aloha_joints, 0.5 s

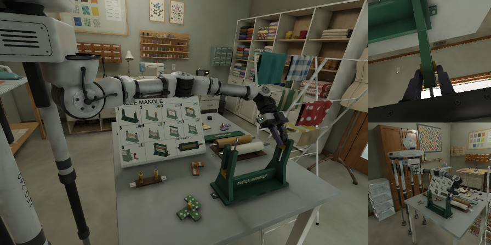R joints -27 91 101 43 34 73 -98, 937 -97 178, 2 -74 -68, 100 4 -1, 29. Torso joints 684. Base. Camera 341 -529 500, 34 86 -39, 94 -34 6
[-0.463, 1.592, 1.761, 0.746, 0.590, 1.272, -1.712, 0.26, 0.684, 0.000, 0.000, 0.000]

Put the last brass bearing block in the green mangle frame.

[-0.438, 1.503, 1.776, 0.689, 0.612, 1.242, -1.641, 0.00, 0.684, 0.000, 0.000, 0.000]
